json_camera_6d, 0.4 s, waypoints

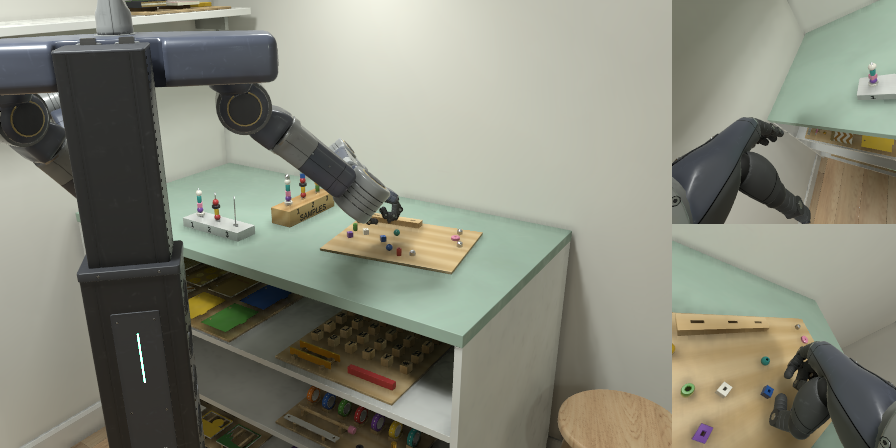R 125 2 1733, 6 93 36, 97 -14 21, 12, tips 17 28 107, 18 66 108, 6 44 74, -10 40 67, -21 39 60. L -630 -125 1661, 2 93 36, 17 35 -92, 96, tips 15 12 123, 21 -106 124, 4 -106 125, -13 -107 122, -28 -104 102. Base. Camera 683, -2 -93 -36
{"right": {"position": [0.125, 0.002, 1.733], "rotation": [-0.245, -0.339, 0.909, 0.968, -0.140, 0.209], "gripper": 0.012, "thumb": [0.017, 0.028, 0.107], "index": [0.018, 0.066, 0.108], "middle": [0.006, 0.044, 0.074], "ring": [-0.010, 0.040, 0.067], "little": [-0.021, 0.039, 0.060]}, "left": {"position": [-0.630, -0.125, 1.661], "rotation": [0.986, -0.079, 0.149, 0.167, 0.348, -0.922], "gripper": 0.096, "thumb": [0.015, 0.012, 0.123], "index": [0.021, -0.106, 0.124], "middle": [0.004, -0.106, 0.125], "ring": [-0.013, -0.107, 0.122], "little": [-0.028, -0.104, 0.102]}, "base": [0.000, 0.000, 0.000]}

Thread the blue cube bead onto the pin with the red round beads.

{"right": {"position": [0.128, 0.049, 1.754], "rotation": [-0.232, -0.348, 0.908, 0.971, -0.135, 0.197], "gripper": 0.012, "thumb": [0.017, 0.028, 0.107], "index": [0.018, 0.066, 0.108], "middle": [0.006, 0.044, 0.075], "ring": [-0.010, 0.040, 0.067], "little": [-0.021, 0.039, 0.060]}, "left": {"position": [-0.630, -0.125, 1.661], "rotation": [0.986, -0.080, 0.148, 0.167, 0.349, -0.922], "gripper": 0.096, "thumb": [0.015, 0.012, 0.123], "index": [0.021, -0.106, 0.124], "middle": [0.004, -0.106, 0.125], "ring": [-0.013, -0.107, 0.122], "little": [-0.028, -0.104, 0.102]}, "base": [0.000, 0.000, 0.000]}
